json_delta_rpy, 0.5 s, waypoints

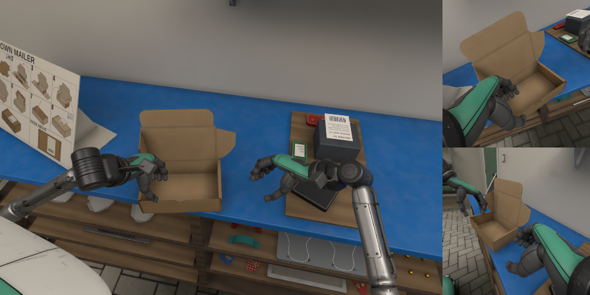R 531 -232 919, -21 52 -83, 75 62 20, 46, tips 15 17 124, 21 77 125, 4 77 125, -13 78 121, -27 80 109. L 484 20 915, -2 -28 -96, -100 -5 3, 49, tips 15 -15 124, 21 -79 125, 4 -79 125, -13 -80 121, -27 -82 109. Base. Camera 117 -210 1513, 65 13 -74, 19 -98 0

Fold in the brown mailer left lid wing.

{"right": {"position": {"x": 44.0, "y": 4.5, "z": 2.6}, "rotation": {"roll": 7.7, "pitch": 11.7, "yaw": -17.9}, "thumb": {"thumb_x": 0.2, "thumb_y": 0.2, "thumb_z": 0.1}, "index": {"index_x": 0.0, "index_y": -0.1, "index_z": 0.7}, "middle": {"middle_x": 0.0, "middle_y": -0.2, "middle_z": 0.0}, "ring": {"ring_x": 0.0, "ring_y": -0.2, "ring_z": 0.0}, "little": {"little_x": -0.1, "little_y": -0.2, "little_z": 0.0}}, "left": {"position": {"x": 27.7, "y": -51.2, "z": -16.3}, "rotation": {"roll": 13.3, "pitch": 0.4, "yaw": 0.1}, "grip": 0.52, "thumb": {"thumb_x": 0.1, "thumb_y": -0.1, "thumb_z": 0.0}, "middle": {"middle_x": 0.0, "middle_y": -0.1, "middle_z": -0.5}, "ring": {"ring_x": 0.0, "ring_y": -0.1, "ring_z": 0.0}, "little": {"little_x": 0.2, "little_y": 0.5, "little_z": -0.1}}, "base": {"forward": -0.2, "left": -0.2, "turn_left": 0.0}}
